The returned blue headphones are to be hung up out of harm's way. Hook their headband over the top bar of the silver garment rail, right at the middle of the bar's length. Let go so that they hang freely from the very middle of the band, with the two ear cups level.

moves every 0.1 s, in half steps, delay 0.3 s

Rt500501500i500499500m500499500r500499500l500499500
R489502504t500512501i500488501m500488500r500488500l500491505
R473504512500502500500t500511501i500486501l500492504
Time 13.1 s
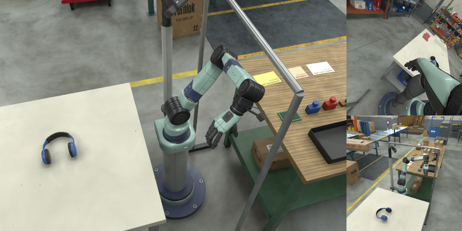C550 R549755431504600492412500453096t515488623i521606624m504606625r487607622l472604602e558738540

R446510523499504502500t500514501i500487501m500488500r500489500
R420514533496506502500t500513500i500489500m500488500r500488500l501489503
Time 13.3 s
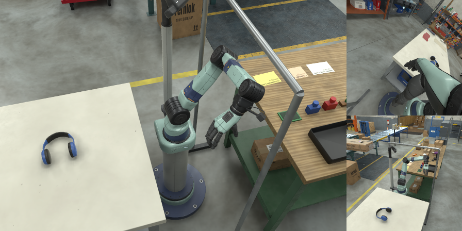C550 R549755431504600492412500453096t515489623i521604625m504605625r487606622l472603603e558738540

R393518540496508502500t500505500i500496500m500489500r500489500l500494502
R374522545496510505500t500505500i500497500m500495500r500495500l500495501
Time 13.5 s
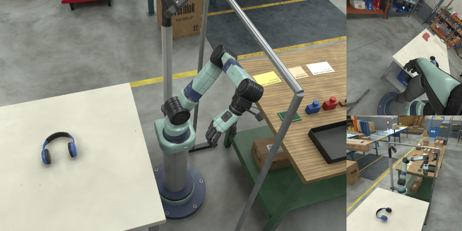C550 R547755432504600492412500453080t515499624i521593625m504595625r488596622l472596607e557738540

R363524546m500501500r500497500l499500499
R356526546498510506500t500510500i500495500m500500499r500499500l499501499
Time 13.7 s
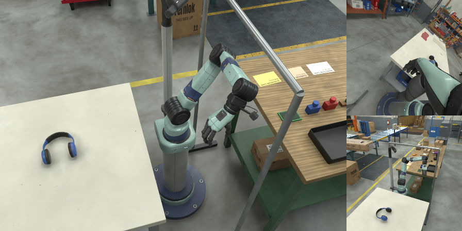C550 R541756434504600491411499454065t515507625i521586626m504588625r488589622l473588609e556738543

R354526542499508507500t500502500i500498500m500498500l499503498e492508532
R352528540499508507500t500509500i500496500m500495500l499503498e497506520
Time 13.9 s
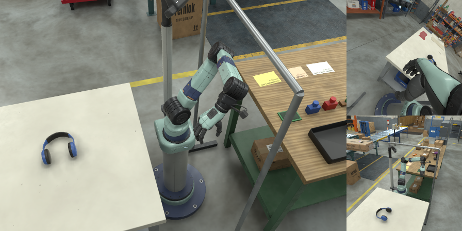C550 R532758438503599490410498457063t515508624i521586626m504585625r488585622l473584611e555739547

R353528536501508508500t500497500i500501500m500498501l499503498
R352528535502508507500i500501500l499503498
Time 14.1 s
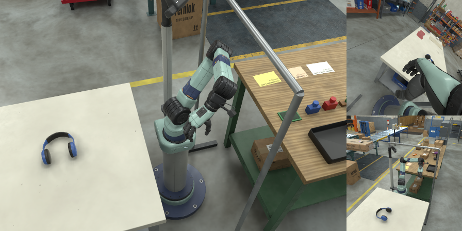C550 R521760441502599489409497458057t515512625i521583626m504585625r488584622l473583611e553739551

R353530530502508507500m500501500l499504498
R349530528504506508500l499504498
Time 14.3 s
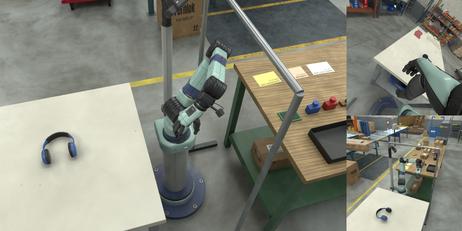C550 R510762444500599489408495460052t515515625i521582626m504583625r488584622l473582611e553740553

R351532526502506510500l499504498
R350532524504506511500e483476471
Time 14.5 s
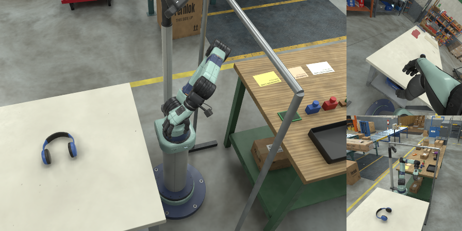C550 R499764446498599490408494462056t515512625i521583626m504583626r488584622l473582611e552740554

R350532521504506511500e480472464
R350532518505506509500e474468456
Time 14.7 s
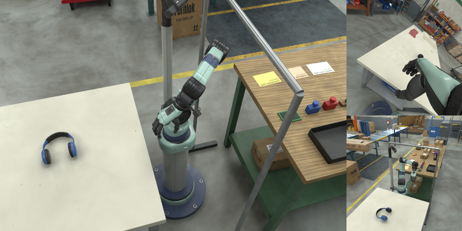C550 R491765448497599490407493463057t515511625i521584626m504583625r488584622l473582611e551738553

R350532518505504509500e465464451
R348534517505504509500
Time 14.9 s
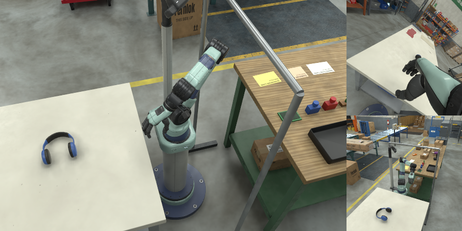C550 R476768450493599491407491465058t515510625i521584626m504583625r488584622l473583611e549737552

R349534515507504511500
R349536512506504512500
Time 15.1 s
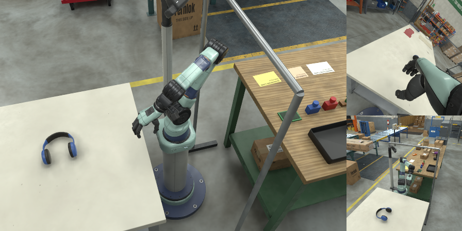C550 R465771452491599493407489466058t515510625i521584626m504583625r488584622l473583611e547734548

R350536511507504513500
R349538510507504513500
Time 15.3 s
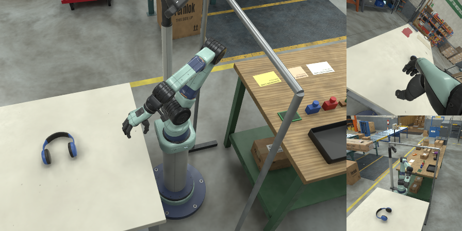C550 R454773453489599494407488466058t515510625i521584626m504583625r488584622l473583611e544731545

R350538508508502512500
R351540506508502512500
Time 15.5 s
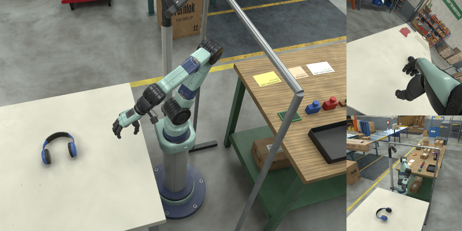C550 R442776454486599496407486467058t515510625i521584626m504583625r488584622l473583611e540728540

R351542506510502513500
R351544504510502513500
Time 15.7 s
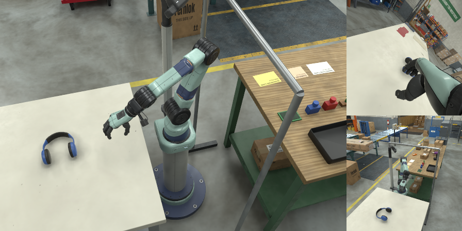C550 R431779455483599499407484468058t515510625i521584626m504583625r488584622l473583611e534725536

R351546504512502514500
R352548502512502514500
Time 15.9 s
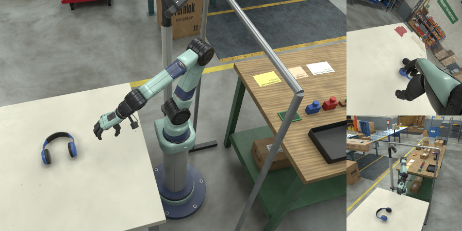C550 R420782456481598501407482467058t515510625i521584626m504583625r488584622l473583611e528722531

R355552502513502516500
R356558500515500517500
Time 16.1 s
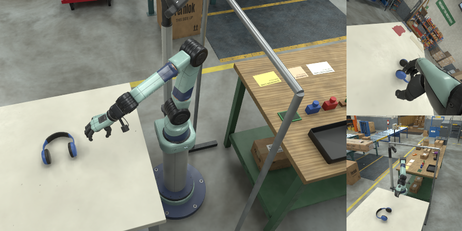C550 R409785456478597504408480467058t515510625i521584626m504583625r488584622l473583611e520719527

R368564502515500517500
R382566503516500518500
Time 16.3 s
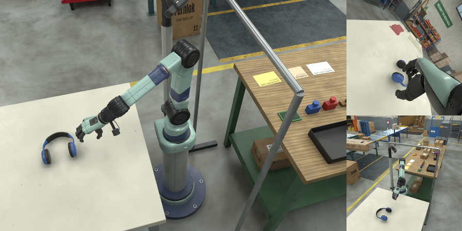C550 R398788457474596508408478467058t515510625i521584626m504583625r488584622l473583611e510718523

R408564503515498517500e404514469
R436556503514498514500
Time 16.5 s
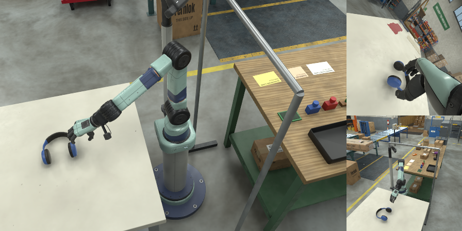C550 R387793457471595511409476466058t515510625i521584626m504583625r488584622l473583611e501717519

R462542503510498510500
hold
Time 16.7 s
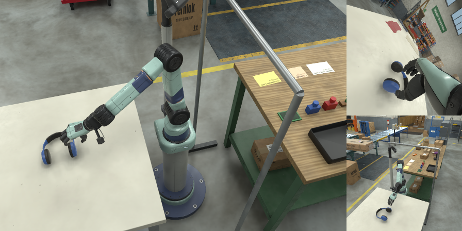C550 R378798458467593516410474465058t515510625i521584626m504583625r488584622l473583611e491718516

hold
hold
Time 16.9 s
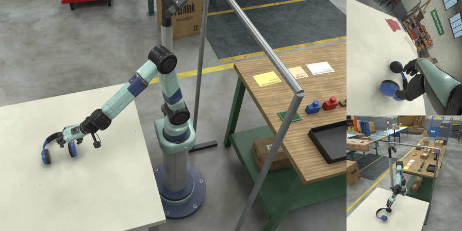C550 R373802458464591519411472464058t515510625i521584626m504583625r488584622l473583611e485719514

hold
hold
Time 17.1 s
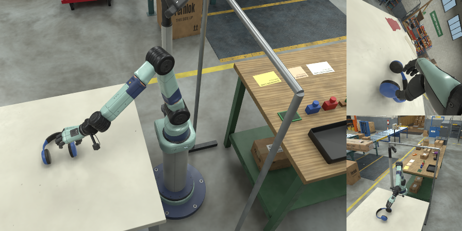C550 R372804459462590520412471463058t515510625i521584626m504583625r488584622l473583611e482720513

R500516500
R497534503
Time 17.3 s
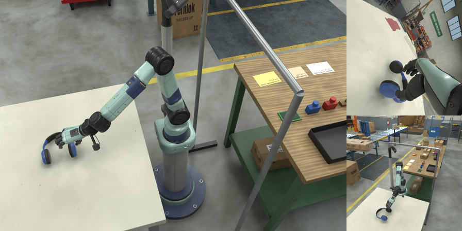C550 R372804459462590520412471463058t515510625i521584626m504583625r488584622l473583611e482720513

R497556507
R494568513i500501500r500498500l499503498
R493568518t500506500i500498500m500498500l499501498
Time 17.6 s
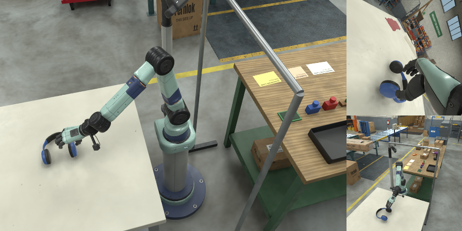C550 R372804459462590520412471463058t515510625i521584626m504583625r488584622l473583611e482720513

R493560518t500505500i500496500m500495500r500496500l499504498
R495552516r500496500l500500498
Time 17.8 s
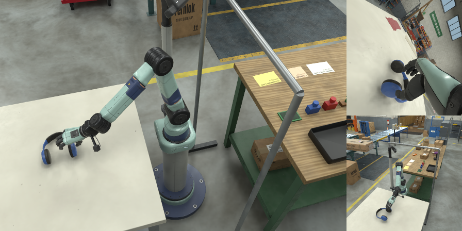C550 R371808459462590520412471463058t515510625i521584626m504583625r488584622l473583611e480720512

R496546515t500504500i500496500m500495500r500495500l500498499
R496542512t500501500i500499500m500499500r500496500l500494500
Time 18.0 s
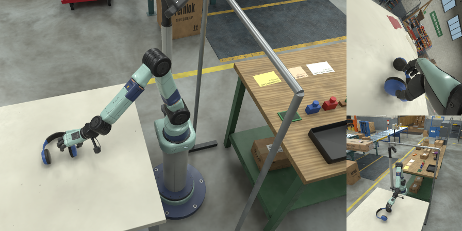C550 R371813460462590520412471463057t515511625i521584626m504583625r488583622l473583611e478721511

R496538512t500509498i500495499m500498499
Rt500501500i500497500m500499500
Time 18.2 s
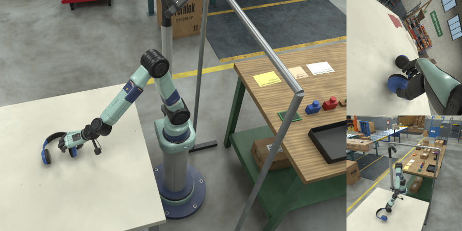C550 R370817461462590520412471463050t515515625i521580626m504579625r488580622l472585609e476722510

R498514506t500507499i500495499m500497499r500496500l500495500
Rt500497500i500499500m500499500r500499500l500499500
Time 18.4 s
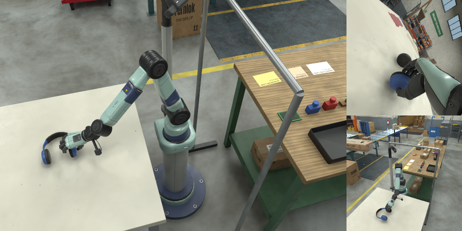C550 R370821462462590520412471463046t515517625i521579626m504577625r488577622l473581609e474722509

Rt500503500i500495500m500496500r500495500l500495500
Rt500498501m500496501r500495500l500495500
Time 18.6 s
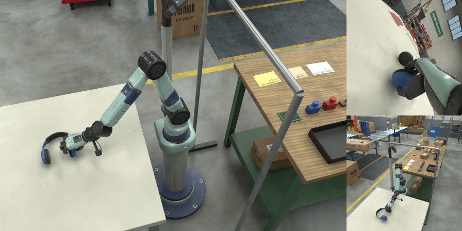C550 R370823463462590520412471463041t515520624i521576625m504577625r488577622l472579609e473723509

Rt500498500i500496500r500495500
Ri500495500m500495500r500494500l500495500
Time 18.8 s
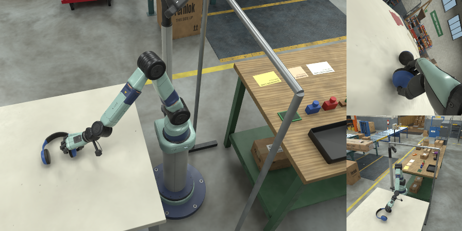C550 R370824463462590520412471463038t515521624i521574625m504575625r488574622l472576609e473723509

Rt500499500i500495500m500495500r500500499l500495500
Ri500495500m500495500r500501500l500495500
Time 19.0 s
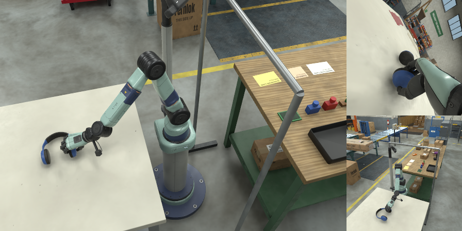C550 R370824464462590520412471463036t515521624i521572625m504573625r488572622l472574609e473723509

Ri500495500m500495500l500495500
Ri501500500m500494500r500501500l500495500
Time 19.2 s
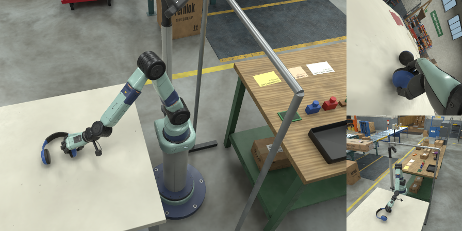C550 R370824464462590520412471463036t515519624i521569625m504571625r488570622l472571609e473723509

Rt500508499i500497499m500498499r500499500
Rt502521496i499492497m500497498r500497499
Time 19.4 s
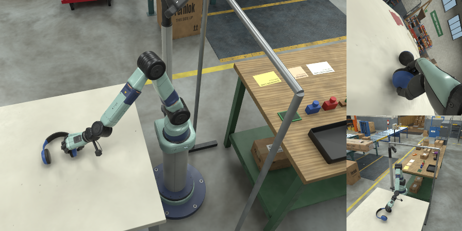C550 R370824464462590520412471463033t515518624i521566625m504567626r488570621l472567609e473723509

Rt503532491i499485495m500494496r500496499
Rt503533489i499484494m500491496r500496499l501498500
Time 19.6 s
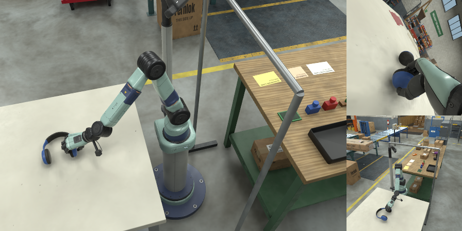C550 R370824464462590520412471463032t515518624i521565626m504565626r488571622l472564609e473723509

Rt503532489i499482494m500489496l501497499
Ri499481494
